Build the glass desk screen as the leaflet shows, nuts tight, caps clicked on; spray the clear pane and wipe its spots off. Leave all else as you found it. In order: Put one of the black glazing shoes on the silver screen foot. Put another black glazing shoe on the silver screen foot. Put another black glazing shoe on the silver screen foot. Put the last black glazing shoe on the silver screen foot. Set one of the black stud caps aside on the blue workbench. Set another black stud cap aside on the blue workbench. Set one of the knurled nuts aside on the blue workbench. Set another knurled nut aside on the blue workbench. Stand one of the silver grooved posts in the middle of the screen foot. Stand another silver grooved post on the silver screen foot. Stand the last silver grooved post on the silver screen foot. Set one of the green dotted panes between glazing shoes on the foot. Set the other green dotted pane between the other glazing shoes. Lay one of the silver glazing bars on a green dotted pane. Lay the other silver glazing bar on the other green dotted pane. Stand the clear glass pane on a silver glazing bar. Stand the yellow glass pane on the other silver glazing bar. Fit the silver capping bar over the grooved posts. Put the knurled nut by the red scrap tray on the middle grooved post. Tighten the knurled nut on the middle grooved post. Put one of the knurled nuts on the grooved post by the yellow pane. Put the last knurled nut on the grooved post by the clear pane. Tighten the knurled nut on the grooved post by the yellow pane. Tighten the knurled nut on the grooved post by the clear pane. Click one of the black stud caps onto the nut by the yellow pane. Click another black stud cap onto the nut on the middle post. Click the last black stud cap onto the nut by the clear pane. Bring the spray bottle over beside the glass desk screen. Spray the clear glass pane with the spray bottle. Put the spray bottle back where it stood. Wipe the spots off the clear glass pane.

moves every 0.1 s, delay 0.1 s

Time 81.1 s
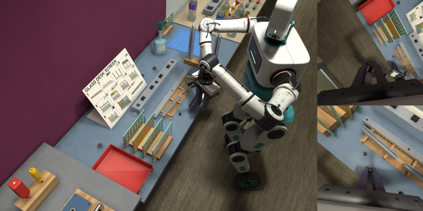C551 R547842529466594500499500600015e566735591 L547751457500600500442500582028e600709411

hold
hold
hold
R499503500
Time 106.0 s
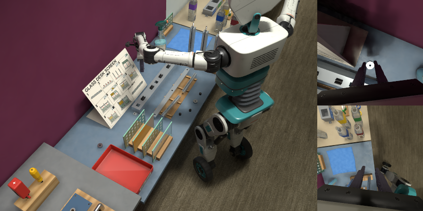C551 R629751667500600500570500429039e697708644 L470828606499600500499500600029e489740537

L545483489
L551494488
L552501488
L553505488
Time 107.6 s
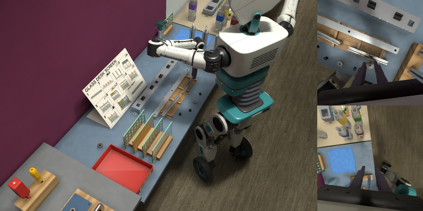C551 R629751667500600500570500429039e697708644 L561828585499600500499500600029e496741554

L547514489e526520535
L532525493
L516534496
L506530498e506526497
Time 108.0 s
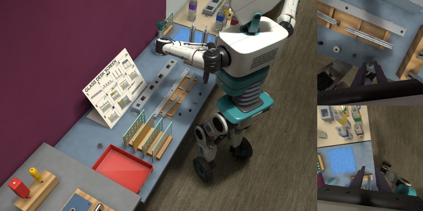C551 R629751667500600500570500429039e697708644 L576838581500600500499500600029e505751565

L501519500e501522491
L499508501e499512493
Le499504497
hold
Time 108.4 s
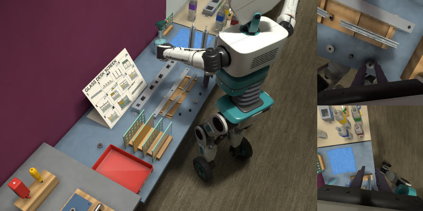C551 R629751667500600500570500429039e697708644 L576843581500600500499500600029e506757562

hold
L500503500
L500506500e501510495
L501508500e501514493
L500507500e501512494
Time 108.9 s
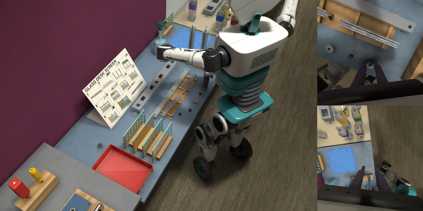C551 R629751667500600500570500429039e697708644 L576845581500600500499500600029e506761561

L500504499
L500501500
hold
hold
L500501500500500500510
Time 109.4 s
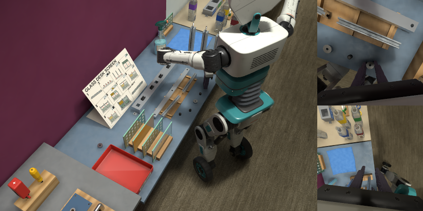C551 R629751667500600500570500429039e697708644 L576846581500600500499500600029e506762560

hold
hold
hold
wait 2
L500496500
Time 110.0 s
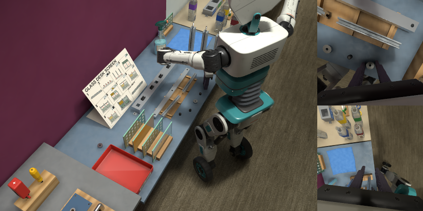C551 R629751667500600500570500429039e697708644 L576847581500600500499500600039e506762560

L500490500
L500479501
L500465501500501500500
L500456504500505500500
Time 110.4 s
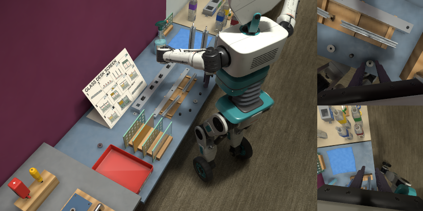C551 R629751667500600500570500429039e697708644 L576840581500600500499500600039e505760560

L499454510500511500500e496469510
L499458514500516500513
L499465515499519500500
L499471516499519500500
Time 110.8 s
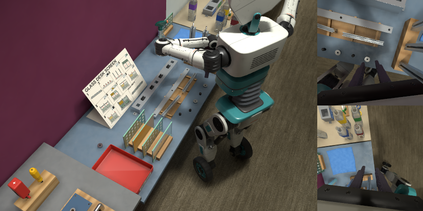C551 R629751667500600500570500429039e697708644 L576821586500600501517499598039e504749564

L500474517500519500500
L500474516500519500500
L499474516500519501500
L499475517500519500500
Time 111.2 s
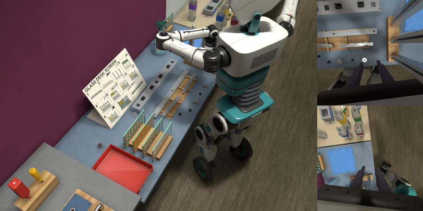C551 R629751667500600500570500429039e697708644 L576808594500600500548500587052e505738567

L499475517500519500500
L499474516500519500500
L499474516500519500500
L499475516500519500500
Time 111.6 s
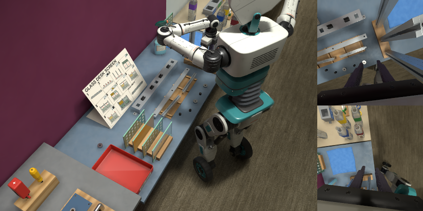C551 R629751667500600500570500429039e697708644 L575798600500600500569500572052e506734569

L499475516500519500500
L499474517500519500500
L499474517501519500500
L500474516501519500500
